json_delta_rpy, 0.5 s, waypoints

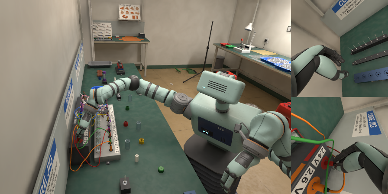R 680 -444 153, 36 -36 -86, 73 68 2, 0, tips 11 33 105, 20 46 106, 4 38 104. L 574 212 275, 0 -1 -100, -99 17 0, 22, tips 12 -22 105, 20 -56 106, 6 -56 105. Base. Camera 1047 279 747, -68 -58 -45, -67 74 5

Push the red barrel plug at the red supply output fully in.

{"right": {"position": {"x": 1.5, "y": -5.1, "z": -10.8}, "rotation": {"roll": -0.6, "pitch": 1.1, "yaw": -0.2}, "thumb": {"thumb_x": 2.6, "thumb_y": 12.3, "thumb_z": -4.3}, "index": {"index_x": -1.0, "index_y": -7.7, "index_z": -2.9}, "middle": {"middle_x": 0.0, "middle_y": -3.3, "middle_z": -1.7}}, "left": {"position": {"x": 2.3, "y": -3.1, "z": 0.2}, "rotation": {"roll": 0.2, "pitch": 0.1, "yaw": 0.0}, "thumb": {"thumb_x": 0.3, "thumb_y": 0.3, "thumb_z": 0.0}}, "base": {"forward": 0.0, "left": -0.1, "turn_left": 0.0}}
